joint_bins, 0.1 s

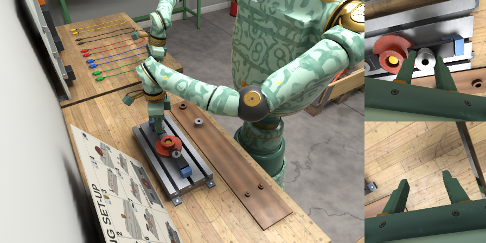R joints 53 71 -65 129 84 -97 -80, 391 -321 128, 30 -7 -95, -22 -98 0, 59. L joints 65 -3 -67 65 95 -120 -105, 487 -34 96, -1 0 -100, -42 -91 0, 32. Torso joints 423. Base. Camera 695 545 688, -33 -65 -69, -88 48 -3

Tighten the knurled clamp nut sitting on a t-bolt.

128 128 128 128 128 128 128 136 127 127 129 127 127 127 86 0 128 128 128 128
